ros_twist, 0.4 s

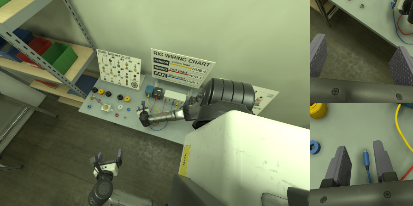R 384 -355 81, 46 -66 -60, -82 -57 0, 36. L 398 23 314, 35 -71 -62, -89 -45 1, 94. Base. Camera 177 -57 963, 12 -39 -91, -96 -29 0

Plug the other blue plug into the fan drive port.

right_twist: {linear: {x: 0.001, y: 0.000, z: -0.015}, angular: {x: 0.00, y: 0.00, z: 0.00}}
right_gripper: {position: 0.024}
left_twist: {linear: {x: 0.000, y: 0.000, z: 0.000}, angular: {x: 0.00, y: 0.00, z: 0.00}}
left_gripper: {position: 0.094}
cmd_vel: {linear: {x: 0.000, y: 0.000}, angular: {z: 0.000}}
